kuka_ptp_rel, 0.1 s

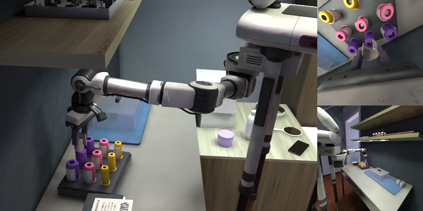R joints -90 102 89 71 77 85 12, 639 505 939, 17 2 -99, -12 99 0, 44. Torso joints 571. Base. Camera -20 1201 1555, 41 -79 -46, -88 -47 3

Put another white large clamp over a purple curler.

PTP_REL {A1 -0.06, A2 -0.39, A3 0.29, A4 0.24, A5 0.27, A6 -0.45, A7 -0.08}
GRIP(35.0)
